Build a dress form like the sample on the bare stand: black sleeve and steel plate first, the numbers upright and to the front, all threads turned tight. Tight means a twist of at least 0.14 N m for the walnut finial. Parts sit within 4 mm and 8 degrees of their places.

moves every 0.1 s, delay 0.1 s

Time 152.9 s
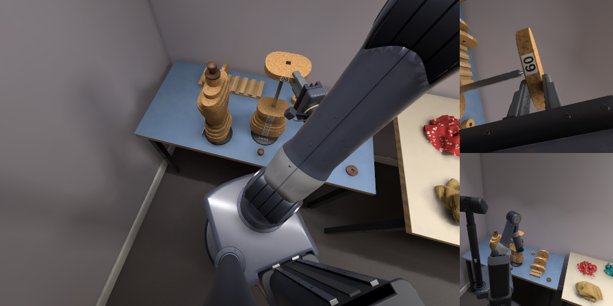C565 R551610371476500597500400499021e552528302

hold
R500500500
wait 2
R499507500500500501500
R499515500
R500515500
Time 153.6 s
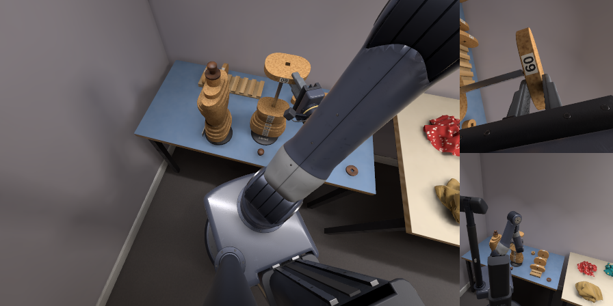C565 R551612371476499597501400500021e554529304

R500512500
R500510499
R500509500
R501507500499500500500
hold
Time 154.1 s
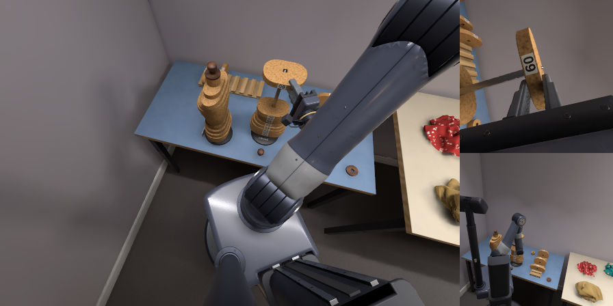C565 R551618371475499597501400499021e561534311

hold
hold
R501512499
R501525499
R501537500
R501545499
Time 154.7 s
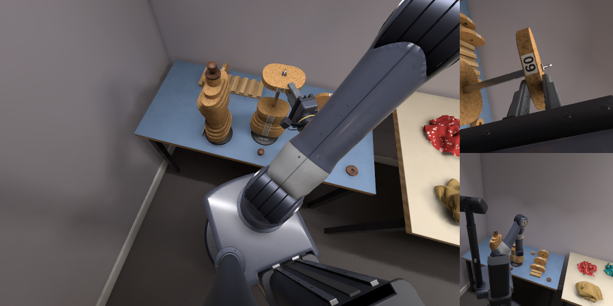C565 R551624371475499597501400499021e567540316

R501549500
R501548500
R500542499
R500532499
R501524500
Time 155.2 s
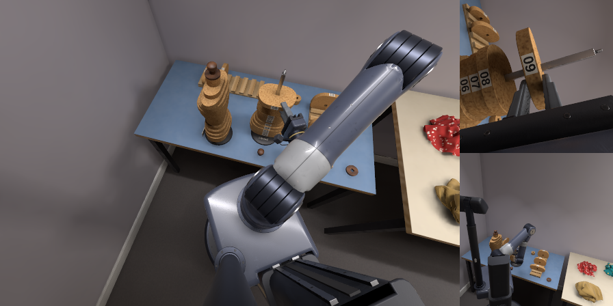C565 R551648371474499597501400499021e584568332

R501518500500500500510
R500510499500501500505
R500503499
hold
hold
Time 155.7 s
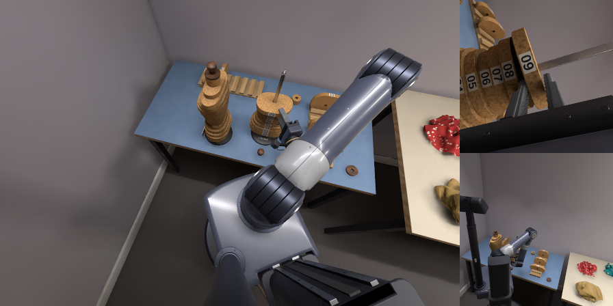C565 R551656371475499597501400499026e587578335

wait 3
R499499499
hold
hold
R502500488
R505500477499500500513
R510500474496501499500
R514501479493503498500
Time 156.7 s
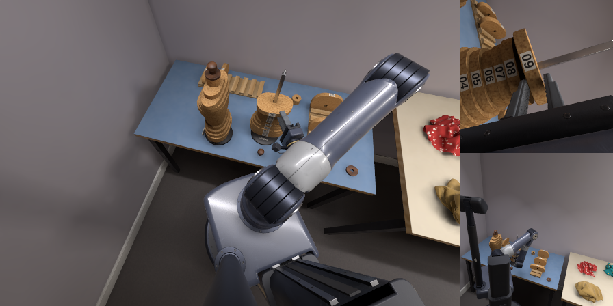C565 R552656367476500597501400500028e592578331

R520502488489505497500
R526503496485507496500
R529504505484508495500
R530506512483508495500
R528508519484508495500
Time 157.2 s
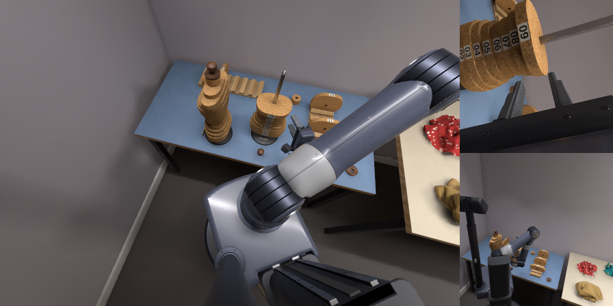C565 R564658362486522597496403522039e592563318

R528509524484509495500
R527510528483509495500
R526511531483510494500
R524511532484509494500
R523510532484509495500
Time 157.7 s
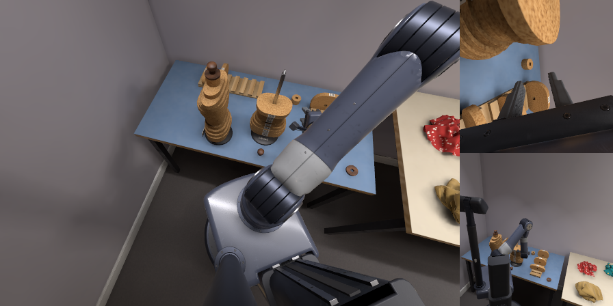C565 R579663375505551586493414551039e574548323

R524509533483509495500
R524509534483509495500
R524509533483509496500
R523509532483508496500
R524509532482508495500
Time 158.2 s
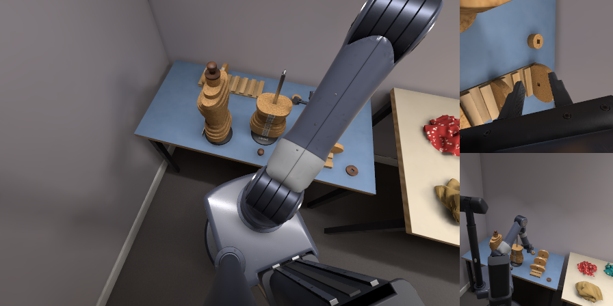C565 R593668393522573565497434575039e562546330

R523509531482508495500
R523508530483509495500
R523507528484509495500
R522508527484509494500
R521509526483509494500
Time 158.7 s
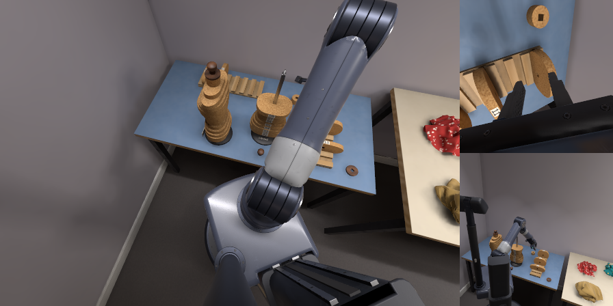C565 R605673409536587534506461592039e559557342

R521510524483508495500
R520511521484508496500
R518512515486508496500
R516512509487508496500
R513511504489506497500
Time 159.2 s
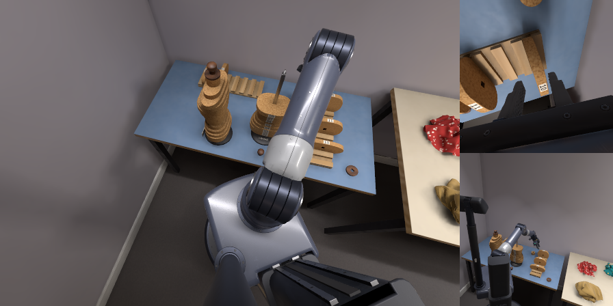C565 R616679421546589501519490598039e560581356

R508509500493504498500
R504505499
hold
R500498499500500499500
hold
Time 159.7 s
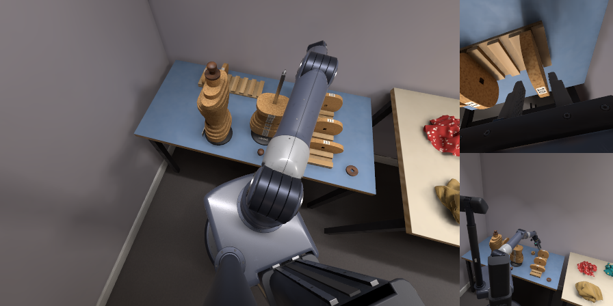C565 R620684423548587487525500597039e561597360

hold
R505508498
R510516496
R511518495
R508513497
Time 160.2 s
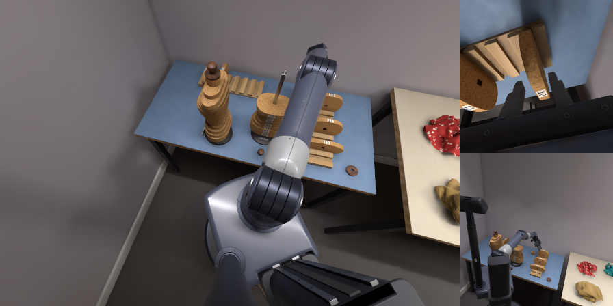C565 R622687422549586487525501597039e562600360

R504507498
hold
hold
R500498499500499500461
hold
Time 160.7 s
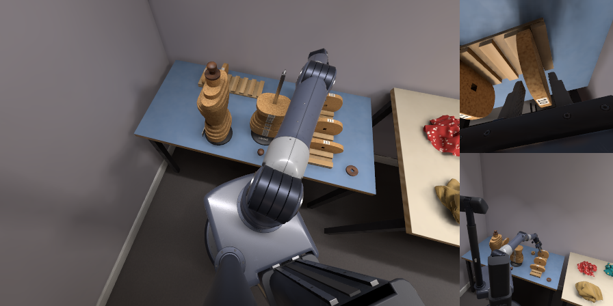C565 R625691421549586487525501597039e563604360

hold
R499499500
hold
hold
hold
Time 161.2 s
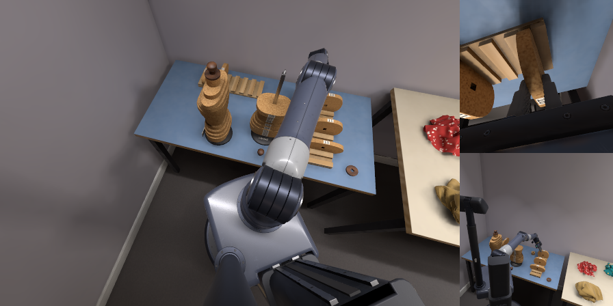C565 R625691421549586487525501597021e563604360

hold
R500488499
R498476499502501500500
R492465500507502497500
R484462500511502495500
R474458500513503494500
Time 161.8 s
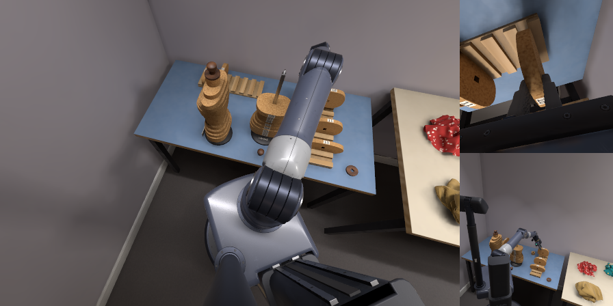C565 R621679422552585494526491596021e560587358

R467457499513503495500
R462458498513502495500
R462460497512502495500
R460460496512502495500
R460461496512502496500
